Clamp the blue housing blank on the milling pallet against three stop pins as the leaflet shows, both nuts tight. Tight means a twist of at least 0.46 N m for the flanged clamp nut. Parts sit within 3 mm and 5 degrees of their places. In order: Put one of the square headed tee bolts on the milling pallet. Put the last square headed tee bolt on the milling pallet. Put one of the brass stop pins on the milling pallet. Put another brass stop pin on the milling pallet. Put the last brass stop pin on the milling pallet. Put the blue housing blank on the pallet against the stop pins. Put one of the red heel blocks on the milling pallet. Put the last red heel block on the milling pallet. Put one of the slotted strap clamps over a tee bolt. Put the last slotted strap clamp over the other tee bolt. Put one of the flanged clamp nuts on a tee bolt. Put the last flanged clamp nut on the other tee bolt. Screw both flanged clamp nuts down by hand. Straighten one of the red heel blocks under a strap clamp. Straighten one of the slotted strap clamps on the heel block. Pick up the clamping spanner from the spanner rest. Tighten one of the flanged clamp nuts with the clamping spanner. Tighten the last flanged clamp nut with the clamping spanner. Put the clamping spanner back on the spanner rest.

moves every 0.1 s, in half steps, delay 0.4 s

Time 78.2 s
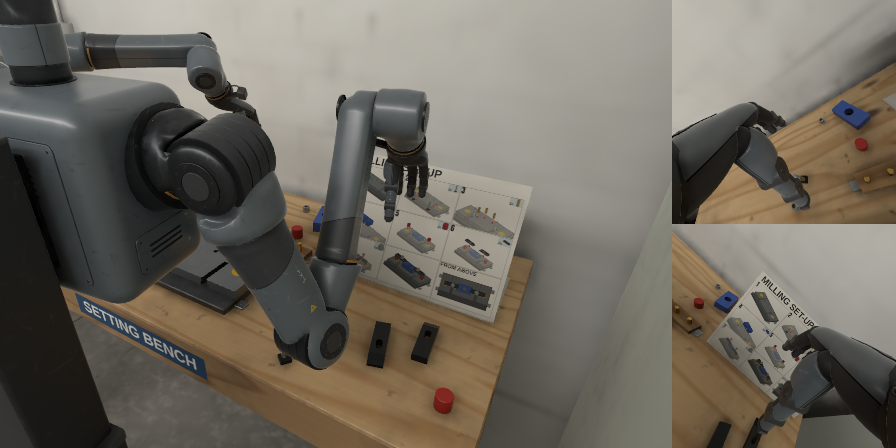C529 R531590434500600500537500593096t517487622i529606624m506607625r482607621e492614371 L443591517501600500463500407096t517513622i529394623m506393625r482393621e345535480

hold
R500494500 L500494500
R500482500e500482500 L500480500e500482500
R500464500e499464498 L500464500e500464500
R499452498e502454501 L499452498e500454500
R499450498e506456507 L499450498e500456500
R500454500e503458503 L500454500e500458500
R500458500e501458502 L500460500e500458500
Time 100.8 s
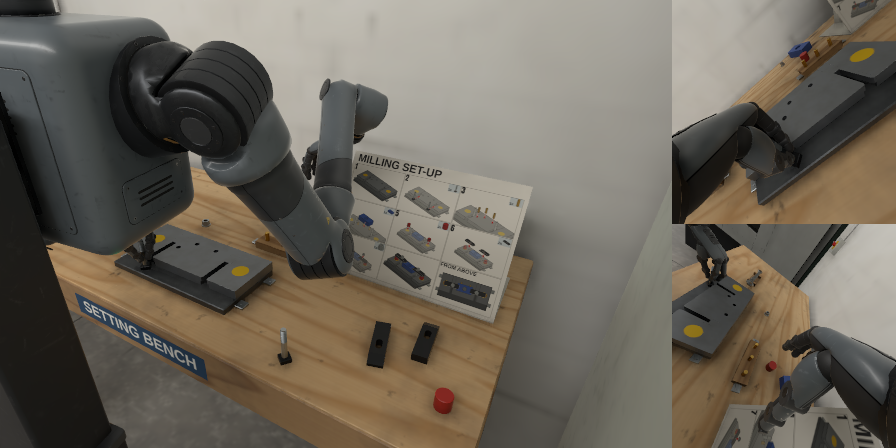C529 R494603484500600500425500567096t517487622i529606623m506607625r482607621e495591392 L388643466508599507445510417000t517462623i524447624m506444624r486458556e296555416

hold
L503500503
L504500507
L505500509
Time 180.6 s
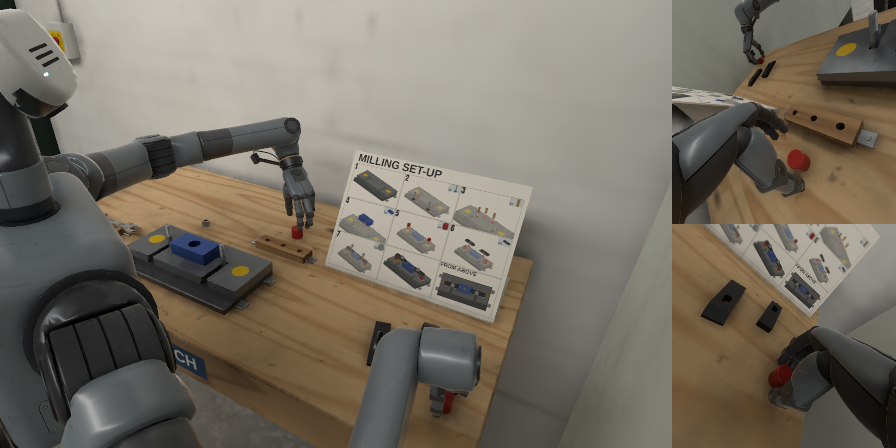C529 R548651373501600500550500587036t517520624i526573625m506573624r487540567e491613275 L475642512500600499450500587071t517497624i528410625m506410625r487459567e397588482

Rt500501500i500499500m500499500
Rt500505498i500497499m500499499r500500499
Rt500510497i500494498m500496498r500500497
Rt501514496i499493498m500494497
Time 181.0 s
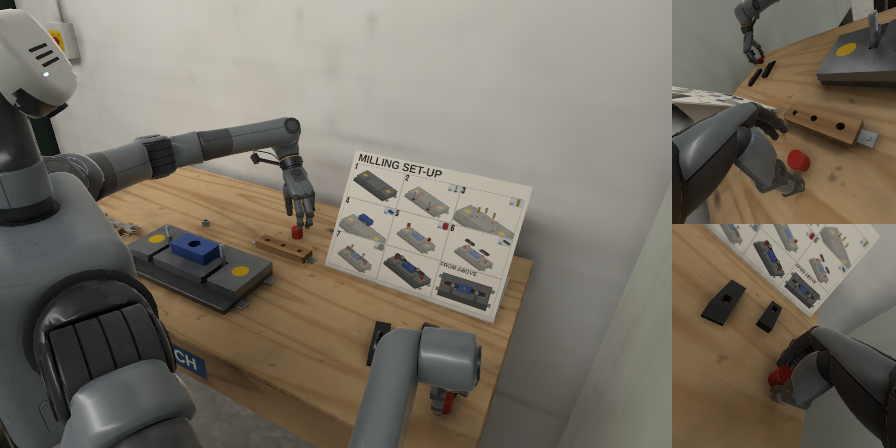C529 R548651373501600500550500587027t517524624i525568625m506568625r487540567e491613275 L475642512500600499450500587071t517497624i528410625m506410625r487459567e397588482

R500486500t501513497m500495498r500500497
R500462500m500494499r500500497
R495434504r500500497
R486410510500498500500m500494498r500500497
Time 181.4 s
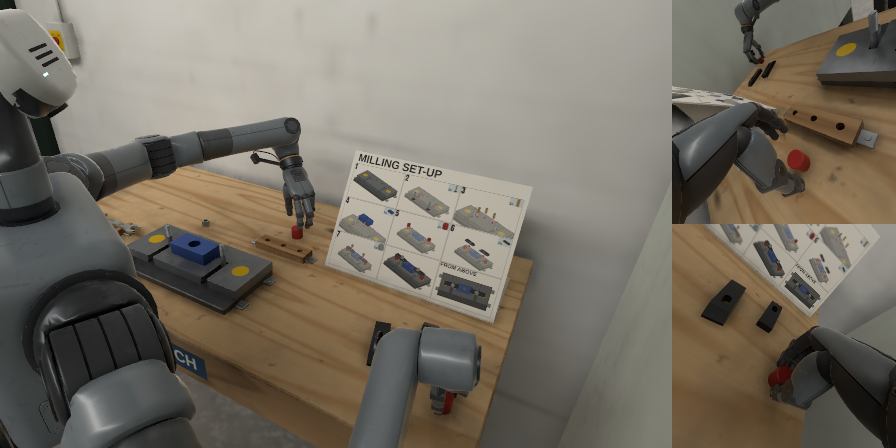C529 R548651373501600500550500587025t517526623i525567624m506568624r487540565e491613275 L475642512500600499450500587071t517497624i528410625m506410625r487459567e397588482

R470410525500492500500r500500497
R444438545500486500500
R424468561500482500500r500501497
R415488568500480500500
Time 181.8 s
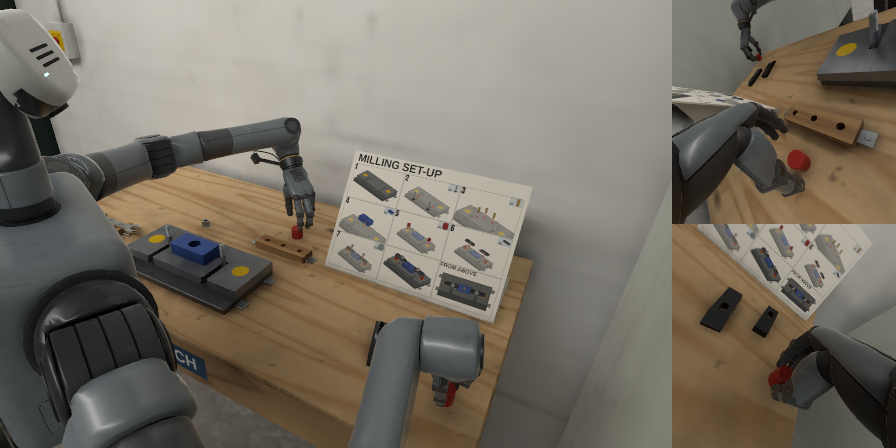C529 R547642373501600500550500587025t517526623i525567624m506567625r487540561e494609275 L475642512500600499450500587071t517497624i528410625m506410625r487459567e397588482

R414496570501480502500
R416498570501480502500r500501499
R416500570500480500500
R416500570500480500500
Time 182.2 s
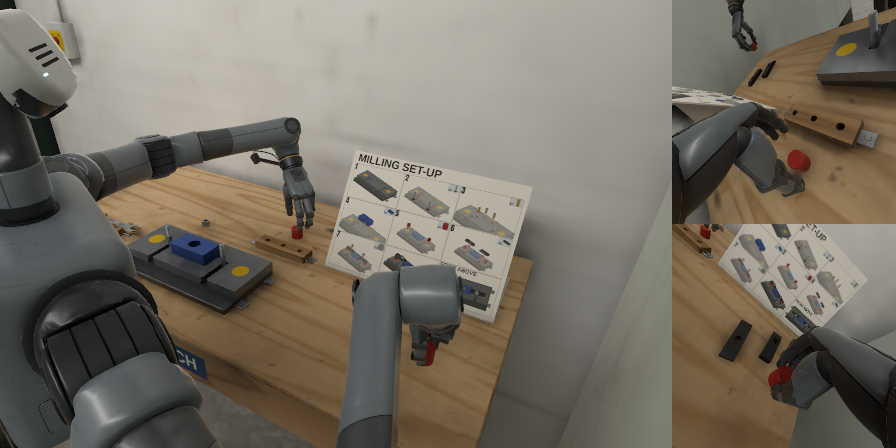C529 R534630384501600500540500592024t517526623i525567624m506567624r487541558e499607280 L475642512500600499450500587071t517497624i528410625m506410625r487459567e397588482

R414498570502480501500
R414498570502480501500
R413498568500480500500
R415498568500480500500
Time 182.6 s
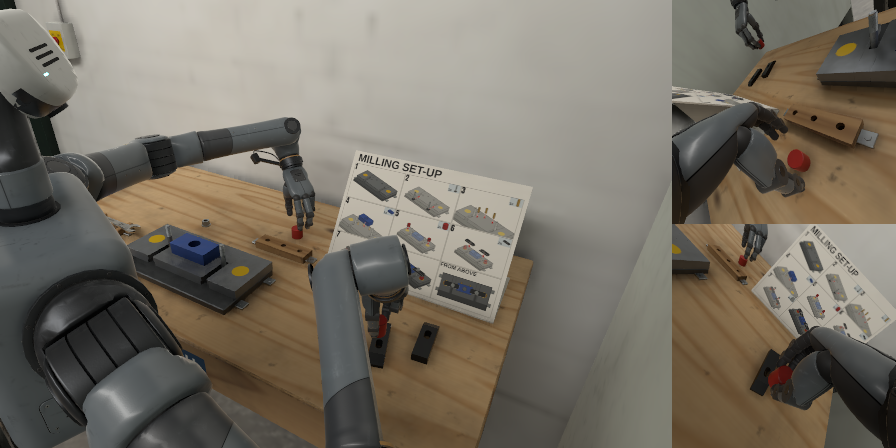C529 R516630399501600499525500597024t517526623i525567624m506567624r487542557e506610292 L475642512500600499450500587071t517497624i528410625m506410625r487459567e397588482

R414498570502480501500
R416500570502480501500
R416498570500480500500
R414498570500480500500
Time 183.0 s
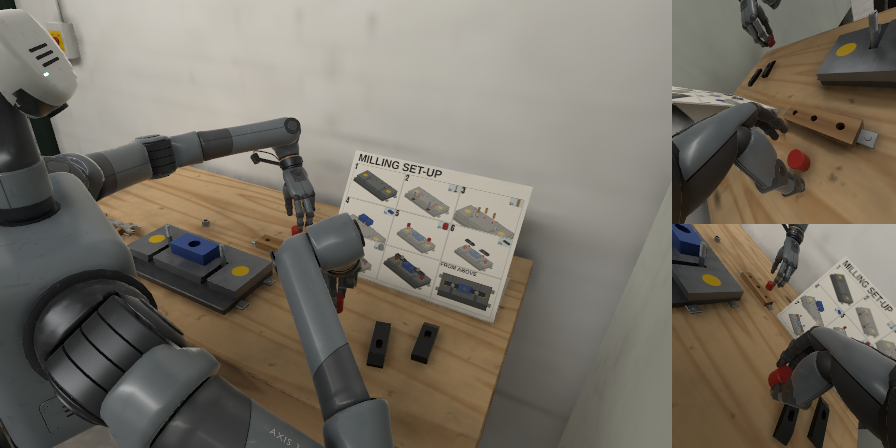C529 R497630415501600500511500599024t517526623i525567624m506567624r487542557e511615310 L475642512500600499450500587071t517497624i528410625m506410625r487459567e397588482

R414498570502480501500
R414500570502480501500
R416500570500480500500
R417502567500480500500
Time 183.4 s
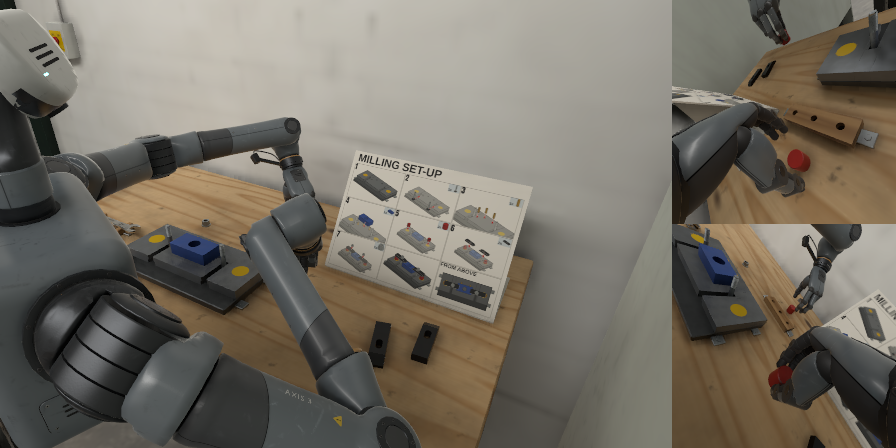C529 R478630430501600499496501600024t517526623i525567624m506567624r487542557e511617332 L475642512500600499450500587071t517497624i528410625m506410625r487459567e397588482

R420508564502484501500
R432518554502492501500
R455524538502496501500
R478522519
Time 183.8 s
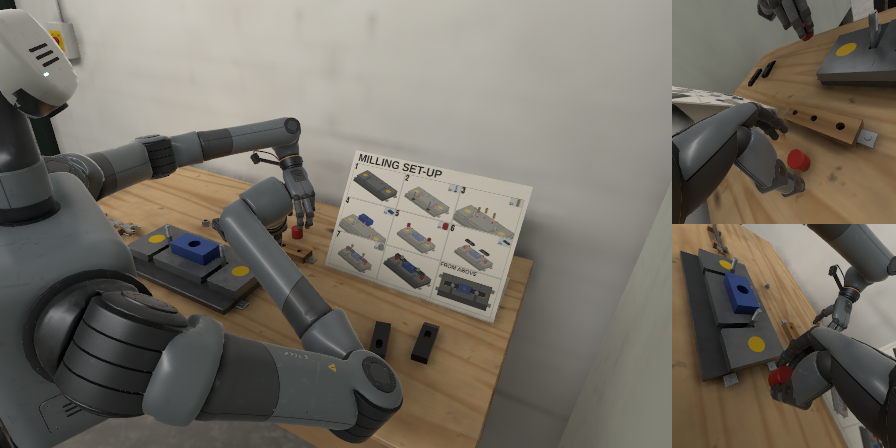C529 R459631446501600499480501598024t517526623i525567624m506567624r487542557e507616352 L475642512500600499450500587071t517497624i528410625m506410625r487459567e397588482

R495514505
hold
hold
hold
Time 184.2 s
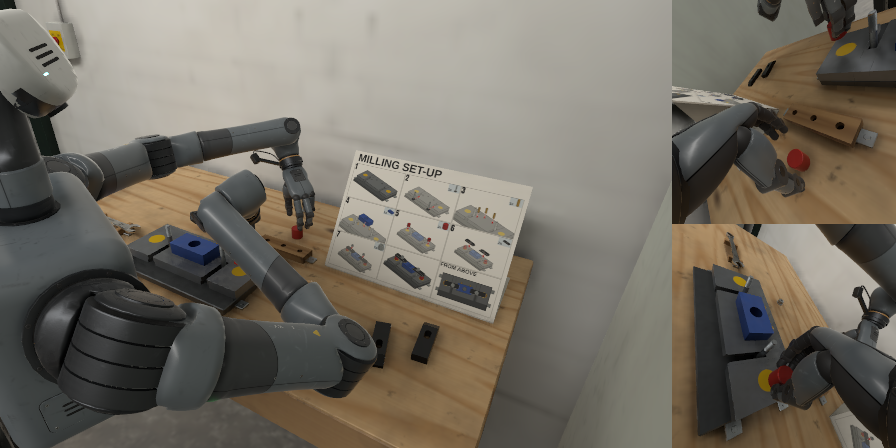C529 R446635456501600500474500596024t517526623i525567624m506567624r487542557e501616362 L475643513500600499450501587071t517497624i528410625m506410625r487459567e397588482

R502512501t502512497r500501500
R504524501
R504526501
R502520499
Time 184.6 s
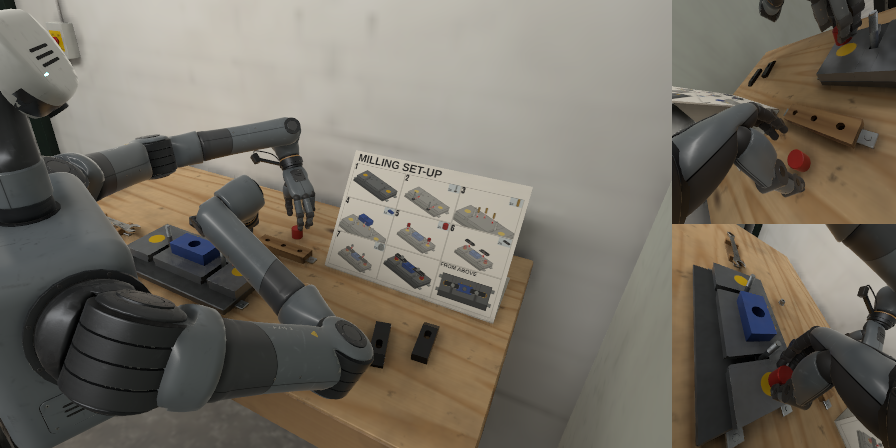C529 R446636456500600500474500597024t517526623i525567624m506567624r487542557e501617361 L475642512500600499450500587071t517497624i528410625m506410625r487459567e397588482

R499512498
R499504498
R500504500498500501500
hold
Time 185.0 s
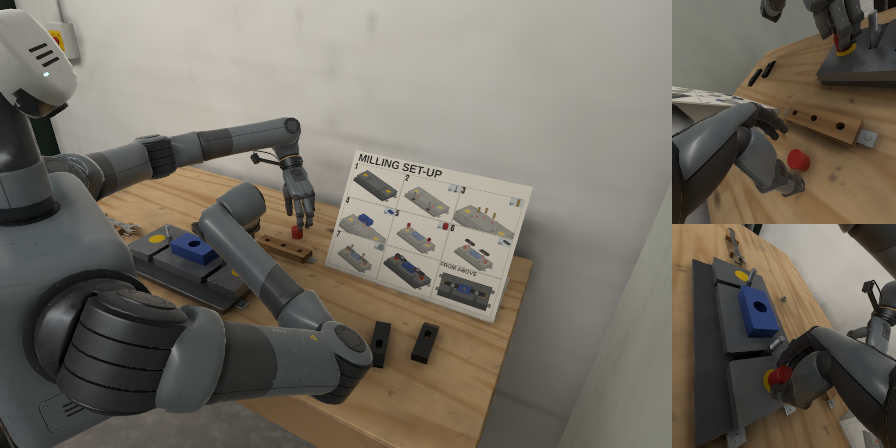C529 R447641457500600500474500597024t517526623i525567624m506567624r486543557e500619360 L475642512500600499450500587071t517497624i528410625m506410625r487459567e397588482

hold
hold
hold
hold
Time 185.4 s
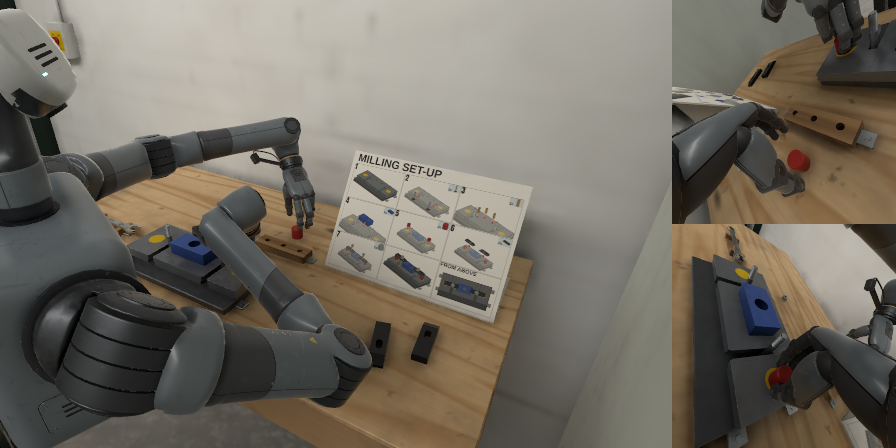C529 R447642457500600500474500597024t518526623i525567624m506567624r486543557e500619360 L475642512500600499450500587071t517497624i528410625m506410625r487459567e397588482

R498504499
hold
R498504499
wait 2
L501520502
L499538502
L500544500
L500540500
L500524500
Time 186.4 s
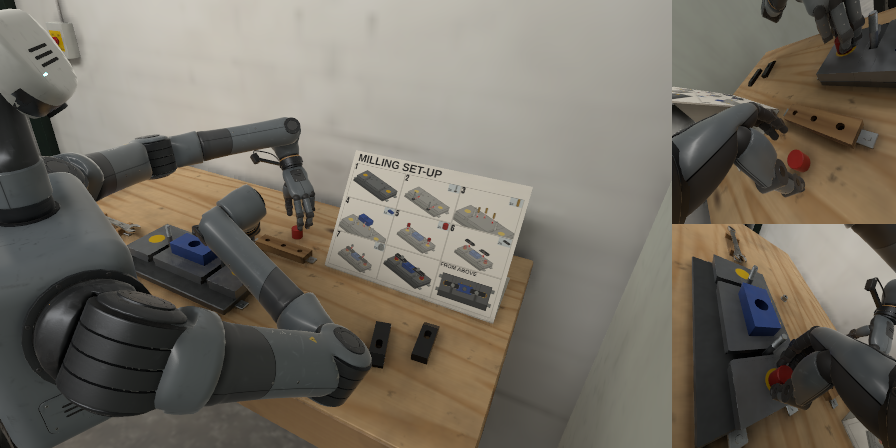C529 R447642457500600500474500597024t518526623i525567624m506567624r486543557e500619360 L475643512500600499450500587071t517497624i528410625m506410625r487459567e398589482

hold
L500500500
hold
Rt501509498i500495499m500496499 L500500500t500497500i500503500m500503500
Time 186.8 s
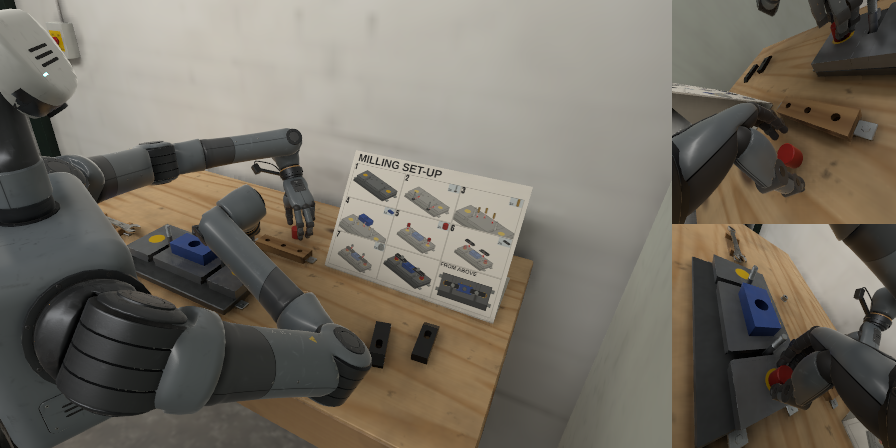C529 R447642457500600500474500597024t518526623i525567624m506567624r486543557e500619360 L475652512500600499450501587071t517497624i528410625m506410625r487459567e399592481

Rt500503500i500498500m500499500 Lt500495500i500505500m500505500
Rt500499500i500501500m500501500 Lt500495500m500505500
Rt500499500i500501500m500501500 Lt500495500i500505500m500505500
Rt500499500i500502500m500502500 Lt500495500i500505500m500505500
Rt500498500i500503500m500503500 Lt500496500i500505500m500505500
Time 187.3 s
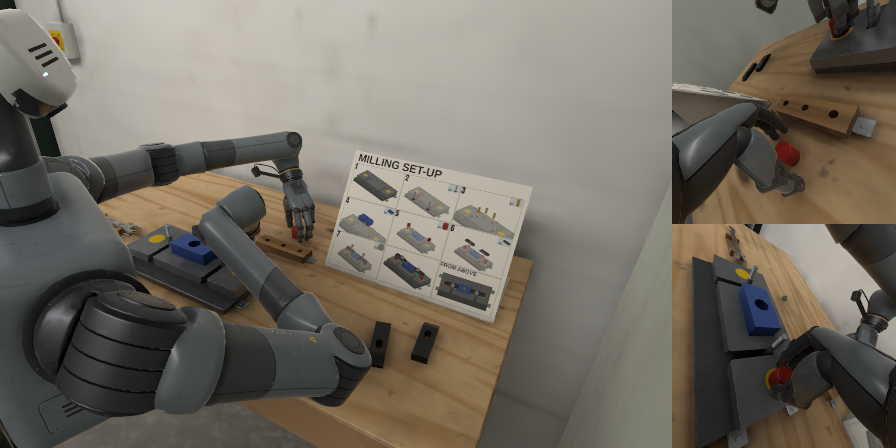C529 R447642457500600500474500597025t517525623i525567624m506567624r486543557e500619360 L475652512500600499450501587066t517495624i527412625m506412625r487459567e399592481

Rt500494500i501506500m500506500r500499502 Lt500496500i500505500m500505500
Rt500491500i501509500m500508500r500499505 Lt500496500i500505500m500505500
Rt500493500m500507500r500499505 Lt500496500i500505500m500505500
Rr500499505 Lt500496500i500505500m500505500
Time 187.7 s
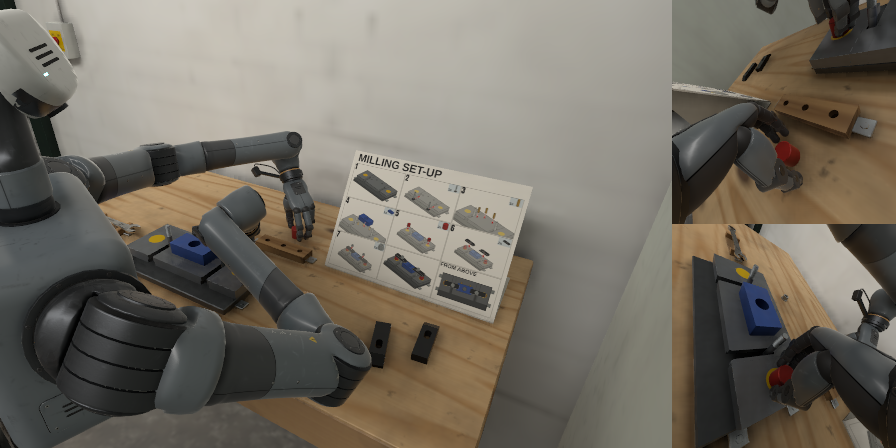C529 R447642457500600500474500597029t517524624i526569624m506570624r486543557e500619360 L475652513500600499450501587054t517489624i527418625m506418625r487459567e399592481

Rr500499505 Lt500496500i500505500m500505500
Rr500499504 Lt500496500i500505500m500505500
Rr500499503 Lt500496500i500505500m500505500
Lt500496500i500505500m500505500
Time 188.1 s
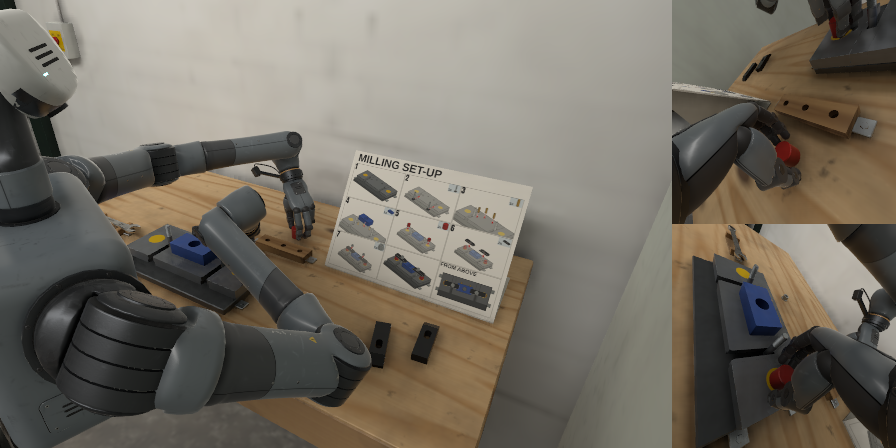C529 R447642457500600500474500597046t517516624i526578625m506578624r487542562e500619360 L475652513500600499450501587044t517485624i526424625m506424625r487459567e399592481

Lt499496500i500505500m500505500
Lt499496500i500505500m500505500
Lt500495500i499505500m500506500
Lt500495500i500499500m500506500
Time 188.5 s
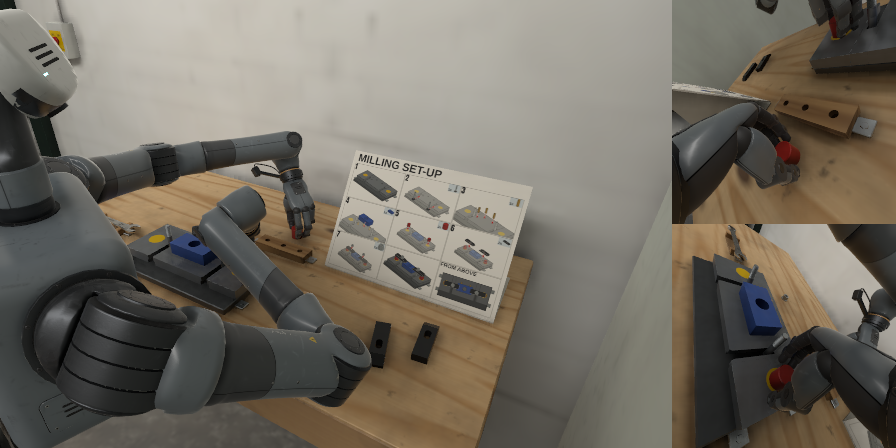C529 R447642457500600500474500597046t517515623i526578625m506578624r487540566e500619360 L475652512500600499450501587033t517480624i526430625m506430625r487459567e399592481

Lt501496499i500502499m500501499
Lt501491498i500504499m500503498r500500498
Lt501486497i499507498m500505497r500500497
Lm500506497
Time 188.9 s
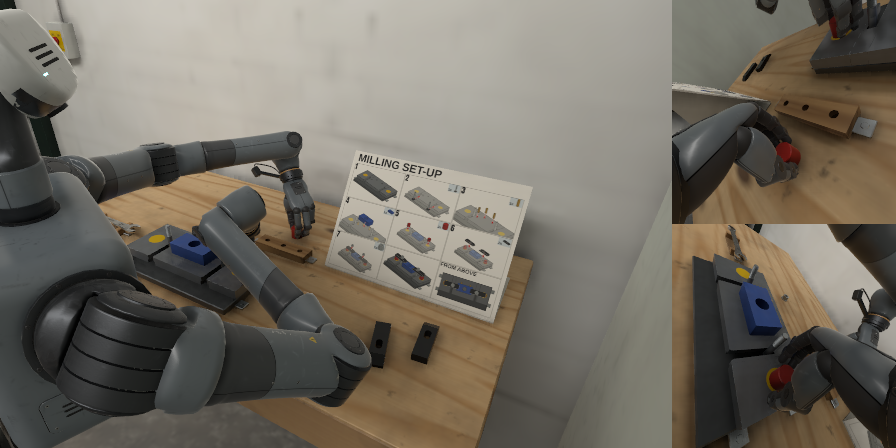C529 R447642457500600500474500597047t517515623i526578625m506578624r487540566e500619360 L475652512500600499450501587027t517478624i525433625m506435626r487459567e399592481

R499496498 L500494500t501486497i499507498m500507497r500500497
R499478498 L500474500r500500497
R501456498 L500446500m500507498
R516448489500494500500 L498416499r500500497
R535452478500484500500 L493398496500502500500e482456509
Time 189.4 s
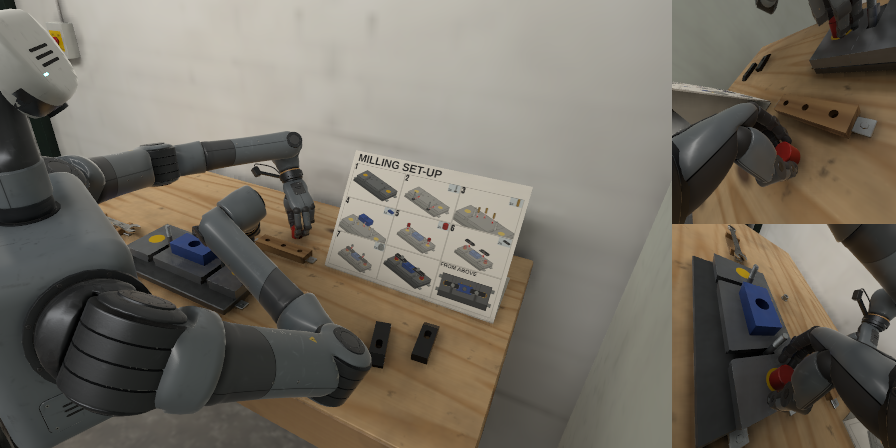C529 R447642457500600500474500597047t517515623i526578625m506578624r487540566e500619360 L475652513500600499450501587024t516476624i525435624m506435624r487459564e399592481

R563474459500474500500 L470400490500510500500e466456512
R583498448500466500500 L444418485500518500500r500499497e443466510
R590512443500462500500 L417448480500528500500e423478507
R588514444500462500500 L400476476500534500500e418482504
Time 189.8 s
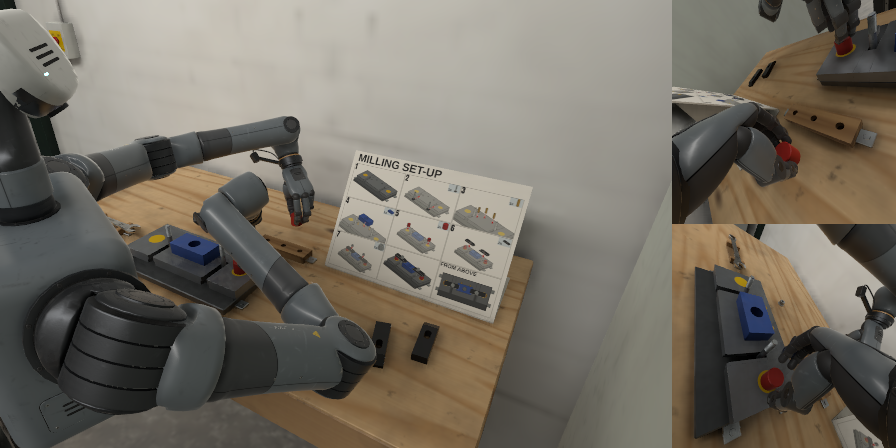C529 R450632454500600500469500595047t517515623i526578625m506578624r487540566e503615359 L474636513500600499450500587024t516476624i525435624m506435625r487459560e396586483

R592516443498462501500 L389492475498536501500
R592516443498462501500 L390498473498536501500r500499499
R592516443498462501500 L392500472498538501500
R592516443498462501500 L390500473498538501500
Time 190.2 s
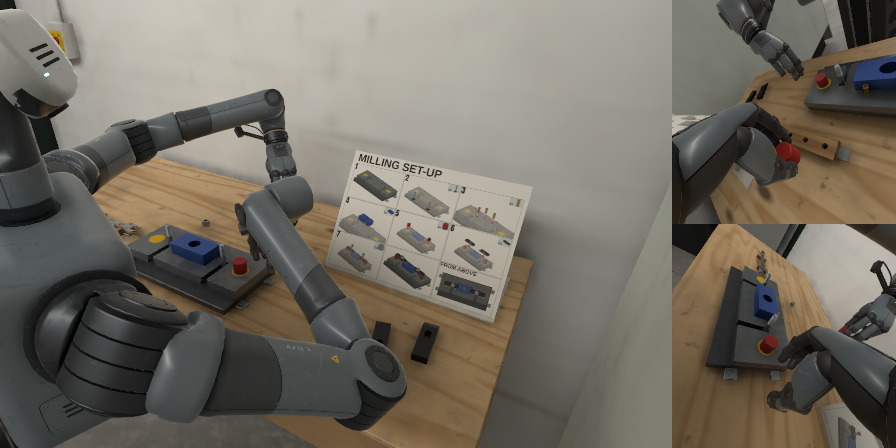C529 R469633443500600501444499583047t517515623i526578625m506578624r487540566e512613343 L458624508500600501468499595024t516476624i525435624m506435625r487458557e381580485

R590516443500462500500 L393500474499536502500
R590518443499462498500 L391500475499536502500
R592518443498462499500 L390500473498538501500
R592516443498464499500 L390500473498538501500
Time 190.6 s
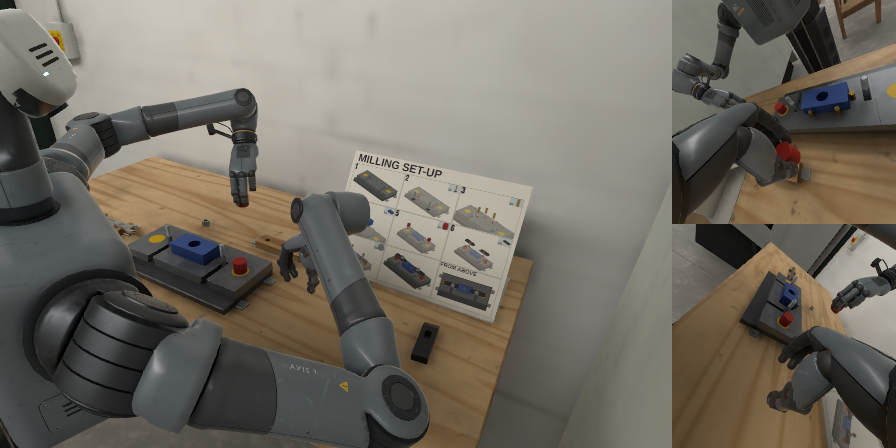C529 R489636430500600500423500564047t517515623i526578625m506578624r487540566e515610331 L434623503501600500495500600024t516476624i525435624m506435625r486457556e362575482

R590518443498466501500 L390502473499536502500
R586522445498472501500 L390504473501536502500
R570520455499482498500 L393514474500536500500
R550516469499492498500 L404526475498532501500
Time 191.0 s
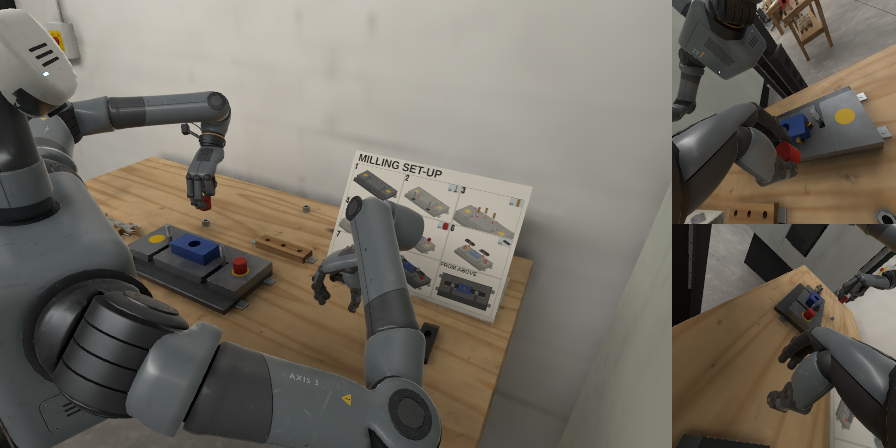C529 R508640418500600501408500540047t517515623i526578625m506578624r487540566e517607326 L411623497500600500522500598024t516476624i525435624m506435625r486457556e347565475

R527510484 L437548484498522501500
L476562494
R501502502 L494550502
L499528502
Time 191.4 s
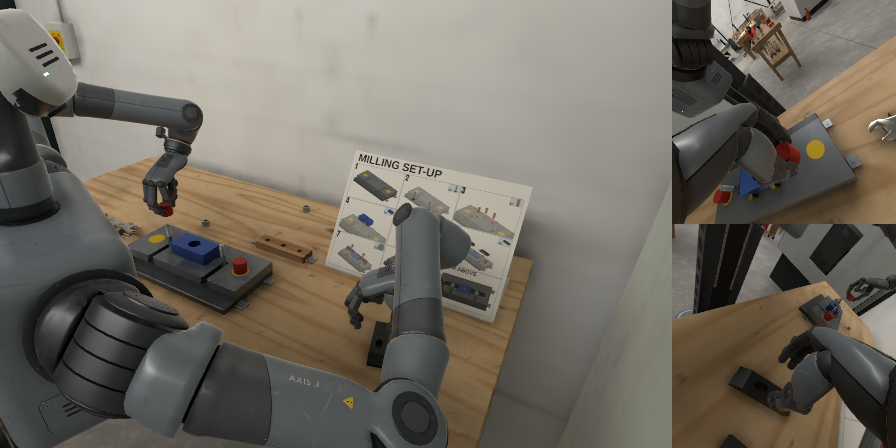C529 R523644408500600501403500526047t517515623i526578625m506578624r487540566e517606324 L388627491500600500546500589024t516476624i525435624m506435625r486457556e339548463

L499508498501500502500
hold
hold
hold
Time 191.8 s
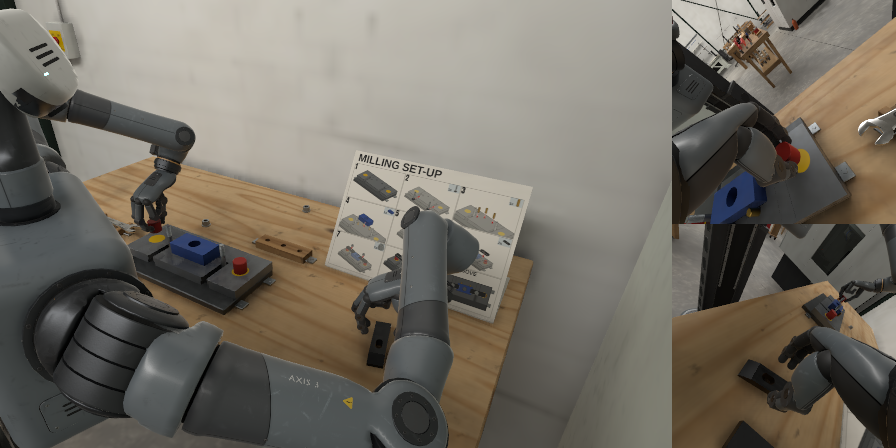C529 R525645408500600500403500526047t517515623i526578625m506578624r487540566e517606324 L385637491500600499549501587024t516476624i525435624m506435625r486457556e339550464

L501500502
hold
L500504500
L499512498
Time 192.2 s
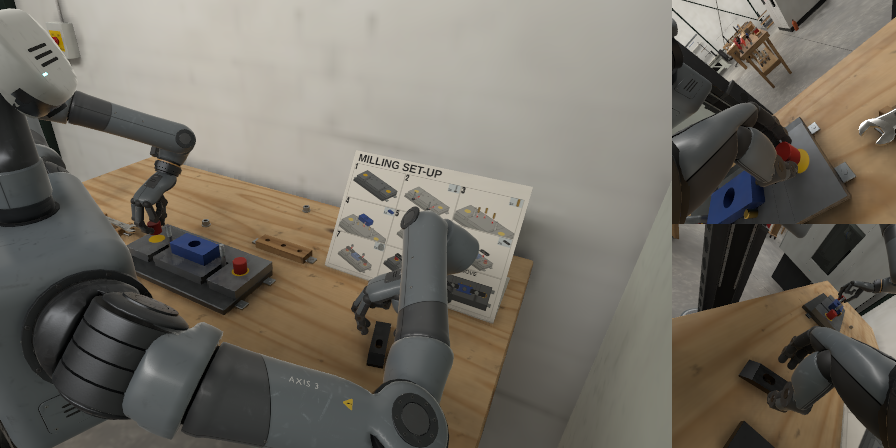C529 R524645408500600500403500526047t517515623i526578625m506578624r487540566e517606324 L385637490499600499550501587024t516476624i525435624m506435625r486457556e339550464

L500520500
L500524500
L500518500
hold
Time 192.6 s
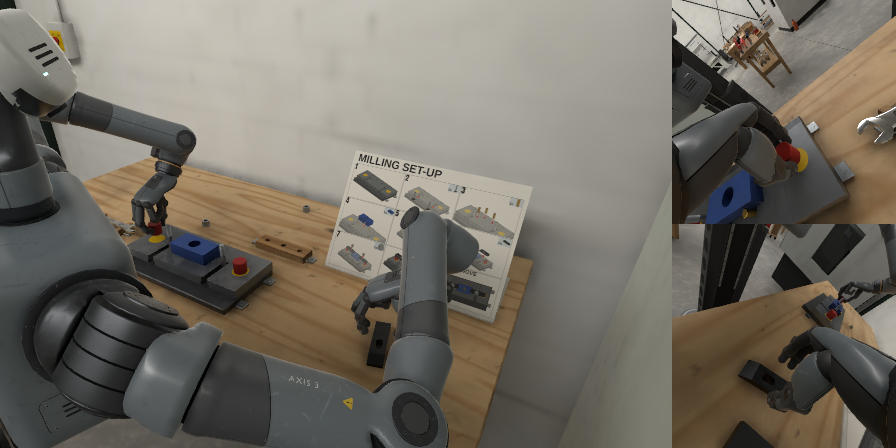C529 R524645408500600500403500526047t517515623i526578625m506578624r487540566e517606324 L385639490499600499550501587024t516476624i525435624m506435625r486457556e339551465

hold
hold
hold
hold
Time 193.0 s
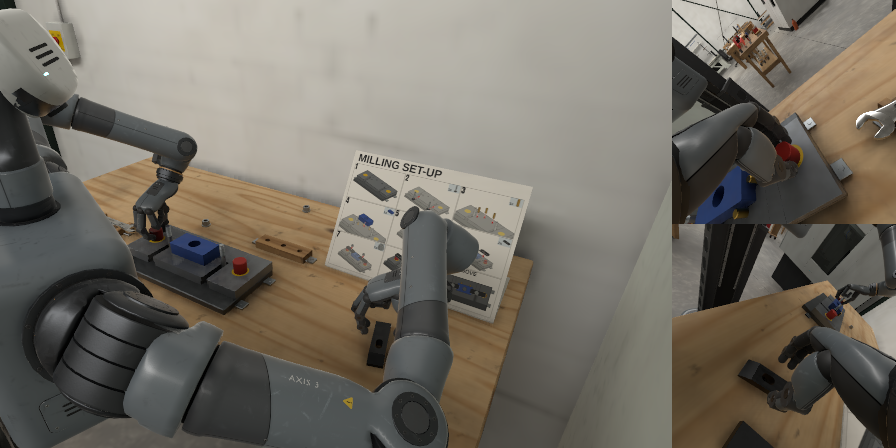C529 R524645408500600500403500526047t517515623i526578625m506578624r487540566e517606324 L385642491499600499550501587024t516476623i525435624m506435625r486457556e339553466

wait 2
R499518502500498500500
R499534504
R499540502
R500536500
R500522500
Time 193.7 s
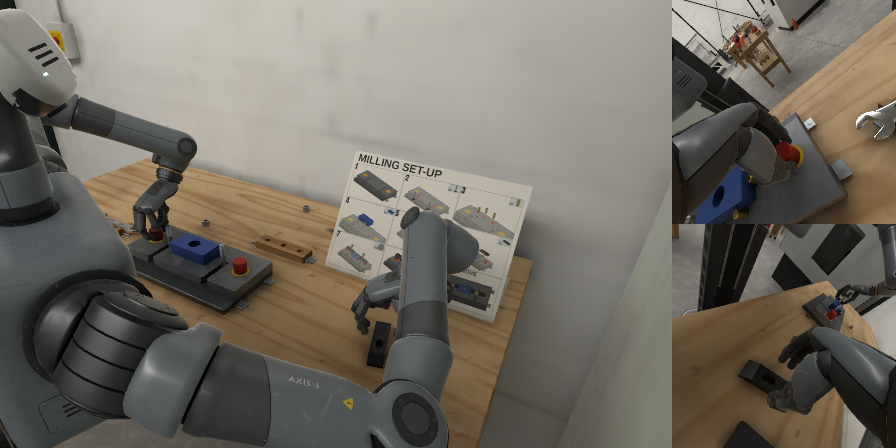C529 R524646408500600500403500525047t517515623i526578625m506578624r487540566e517606324 L385642491499600499550501587024t516476623i525435624m506435625r486457556e339553466

hold
R500500500
hold
Rt500503500i500498500m500498500 L500502500t501490498i500505499m500505498
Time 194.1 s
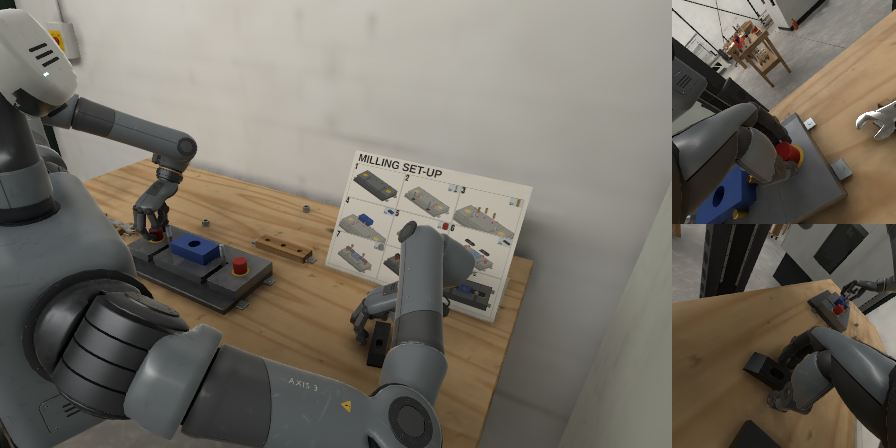C529 R524653408500600500403500525047t517515623i526578625m506578624r487540566e516609325 L385642491499600499550501587024t516476623i525435624m506435625r486457556e339553466

Rt500505500i500495500m500496500 Lt500497500i500502500m500502500
Rm500496500 Lt500501500i500499500m500499500
Rt500504500i500495500m500496500 Lt500501500i500499500m500499500
Rt500504500i500496500m500496500 Lt500501500i500498500m500498500
Rt500504500i500496500m500496500 Lt500502500i500497500m500497500
Rt500504500i500496500m500496500 Lt500505500i501494500m500492500r500501502
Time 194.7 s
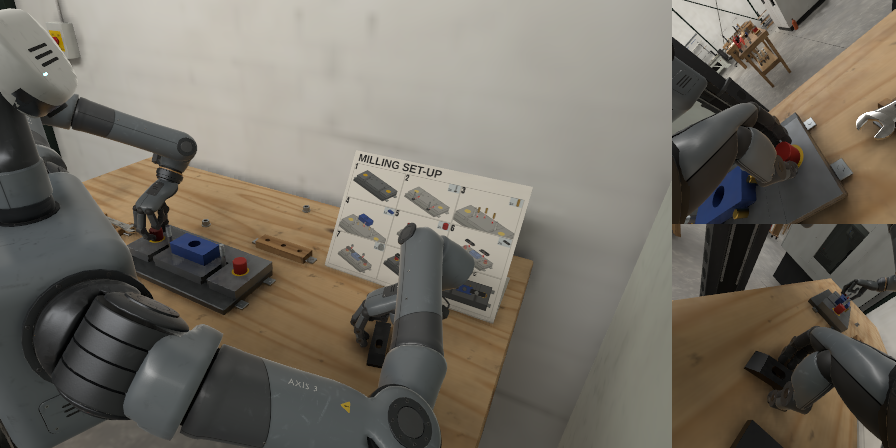C529 R524653408500600500403500525041t517518624i526575625m506576624r487540566e516609325 L385642491499600499550501587026t516477624i525434625m506435625r486457556e339553466

Rt500504500i500496500m500496500 Lt501509500i501490500m500489500r500501505
Rt500504500i500501500m500496500 Lt501506500i501491500r500503506
Rt500506499i500497499m500498499 Lr500502506
Rt501513497i499493498m500495498r500500497 Lr500501505
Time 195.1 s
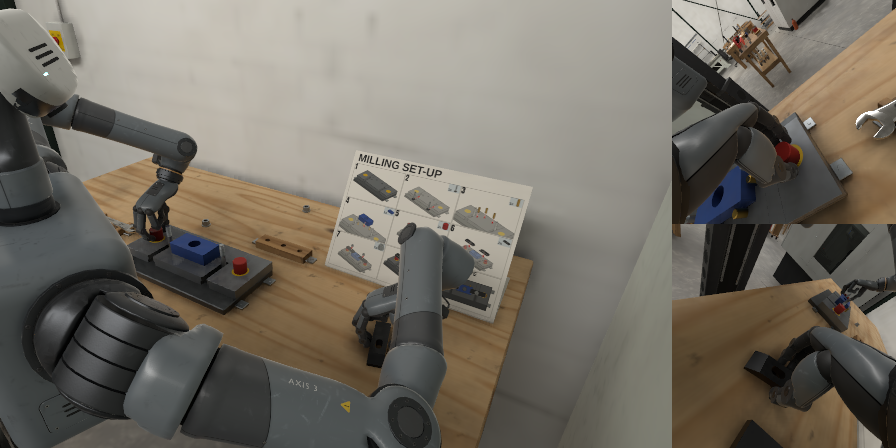C529 R524653408500600500403500525032t517522624i526570625m506571624r487540566e516609325 L385642491499600499550501587030t516479624i525432625m506432625r486457556e339553466

Rt501519495i499490498m500492497 Lr500500504
R500496500r500500497 L500496500t500499500
R500476500t502519495i499489498m500490497r500500497 L498478501t500499500
R495454504500498500500r500500497 L502456499
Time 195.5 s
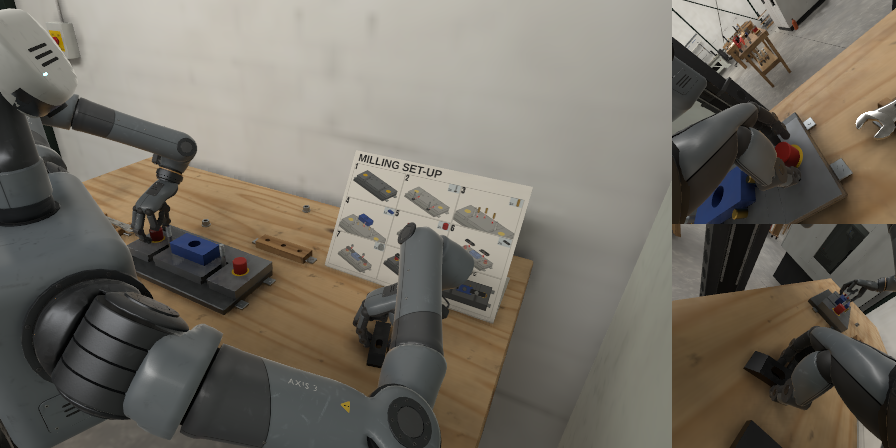C529 R524653408500600500403500525029t517524624i526569624m506570624r487540566e516609325 L385642491499600499550501587047t517486624i526422625m506422625r487460563e339553466

R470442519499490498500r500500497 L517440501500490500500
R444440537500482500500r500500497 L538438508500478500500
R429442551500478500500 L565452517500462500500
R426450556500478500500r500501498 L589470523500450500500
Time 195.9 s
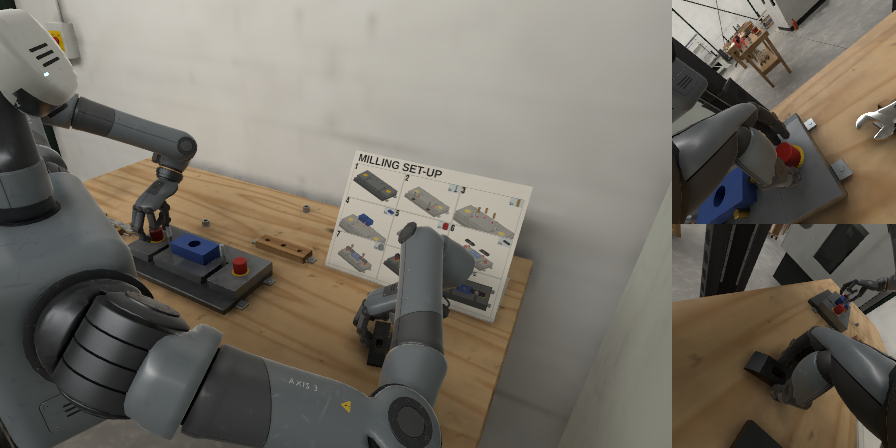C529 R524650409500600500403500525027t517525624i525568625m506569624r487540562e517607325 L385639491499600499549501587047t517485624i526422625m506422625r487460566e339551464

R426456554498476501500e499480563 L601480526499444498500
R425454552500476500500e503460562 L602480523499442498500e534548538
R425454550500476500500r500501499e498458565 L604480521500442500500
R427454550500478500500e489470570 L602480521502444499500
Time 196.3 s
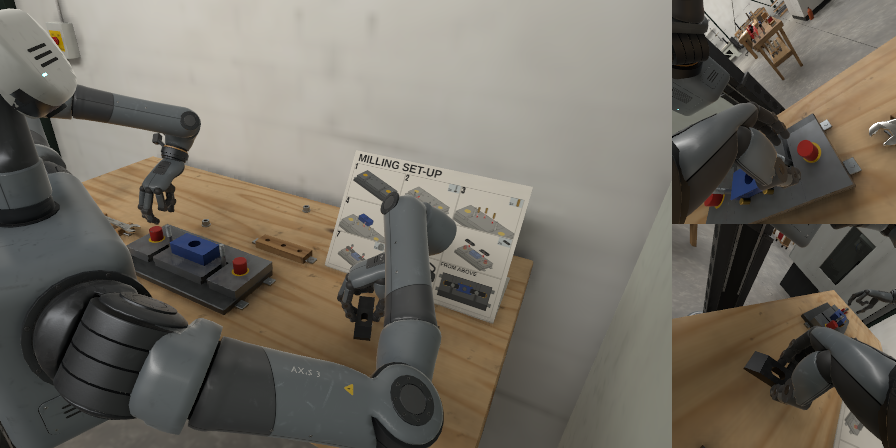C529 R512638417501600500401501512027t517525624i525568625m506569624r487540559e517605335 L396627493499600500530500595047t517485624i526422625m506422625r487460566e341556468

R425456552501478502500e485464571 L602488523501448498500
R423458553501478502500e483452571 L600494524501456498500
R424464555502480499500e473462574 L582504518501472498500
R425476552502482499500e464478572 L557510511501486498500
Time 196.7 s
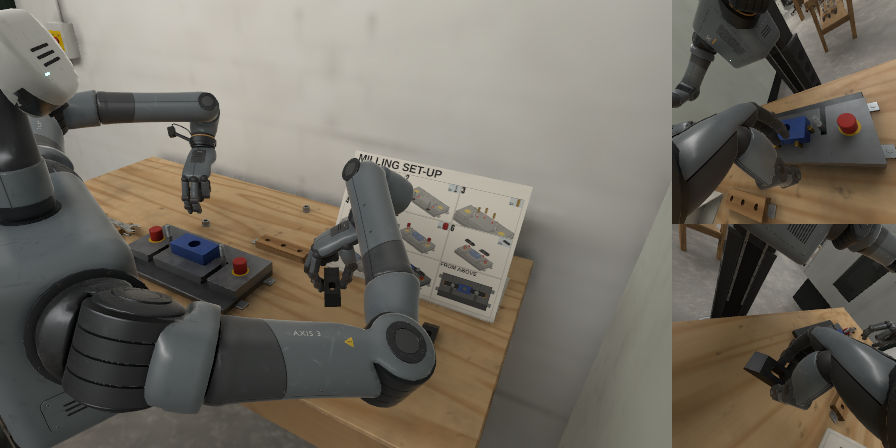C529 R496629428501600499400501494027t517525624i525568625m506569624r487542558e516597350 L419623498499600499488500599047t517485624i526422625m506422625r487460566e349566476

R439490540501488502500e469488552 L529508506
R456500527
R479502512
R495498504502500499500
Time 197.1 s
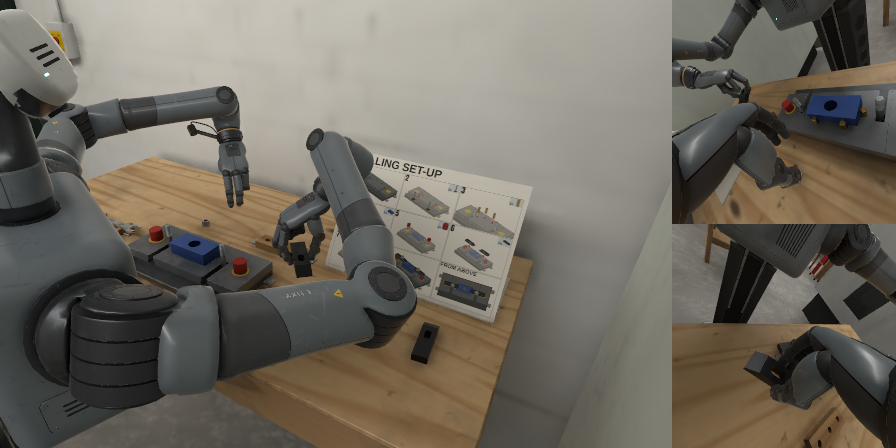C529 R479621440501600500403501478027t517525624i525568625m506569624r487542557e510590366 L438622503499600499462500592047t517485624i526422625m506422625r487460566e359573481

hold
hold
B500500501
B501500506
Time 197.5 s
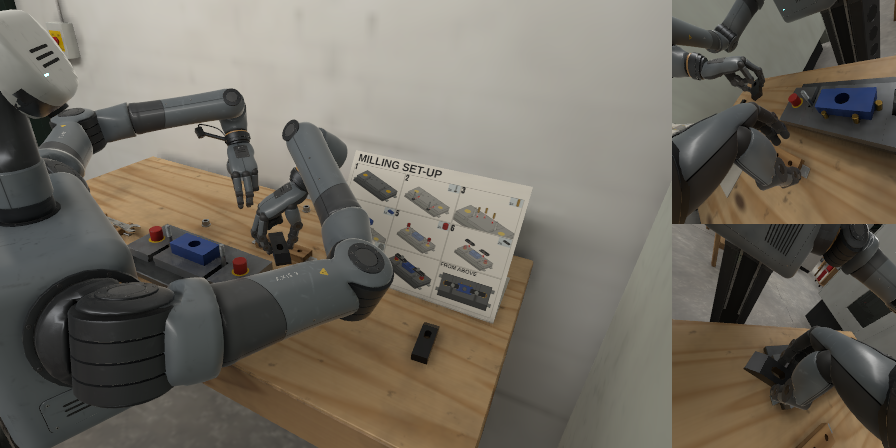C529 R471622446500600499403500474027t517525624i525568625m506569624r487542557e507589371 L440623503500600500460500592047t517485624i526422625m506422625r487460566e360574481

B503500516
B504500529
R496498501 L498500501 B506500541
B508500551
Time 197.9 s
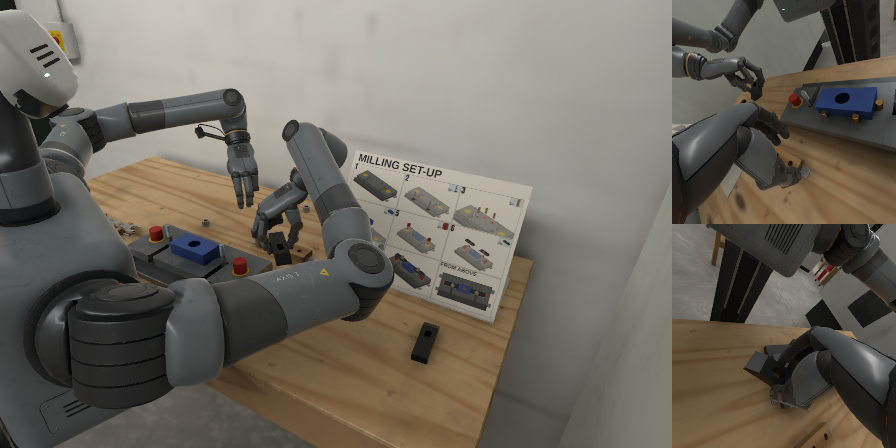C529 R472622446500600500404500474027t517525624i525568625m506569624r487542557e507589371 L440623503500600500460500592047t517485624i526422625m506422625r487460566e359574481

L494500502 B509501559
R498496501 B510501566
R498496501 B511501570
B512501575
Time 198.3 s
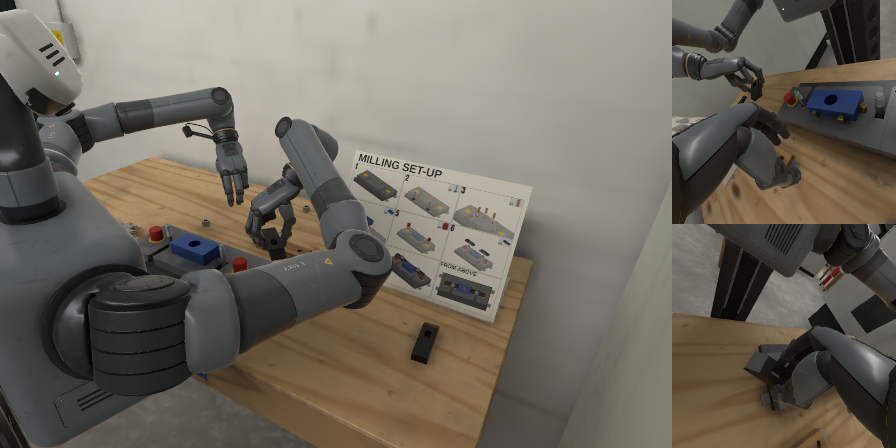C529 R464622454500600500406500465027t517525624i525568625m506569624r487542557e507589385 L428623508500600500452500588047t517485624i526422625m506422625r487460566e347574478

B512501578
B512501579
B512501577
B512501574
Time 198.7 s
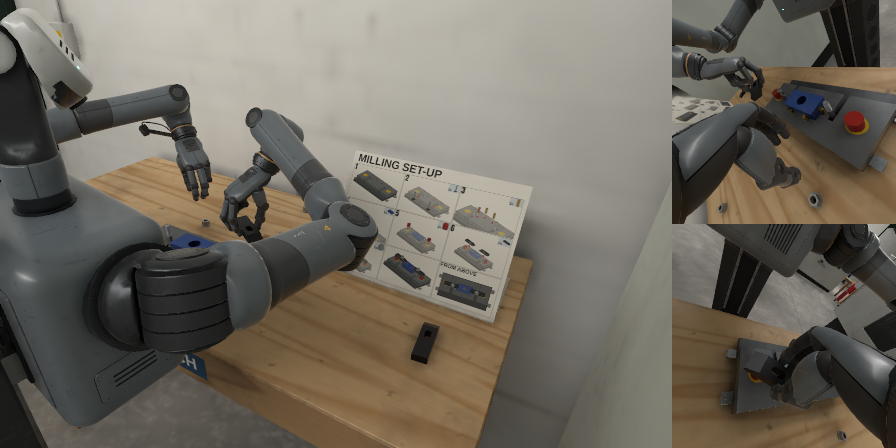C529 R446622468500600500415500447027t517525624i525568625m506569624r487542557e501589410 L399623514500600500435500576047t517485624i526422625m506422625r487460566e326574468

B511501571
B510501564
B508501555
B507501545
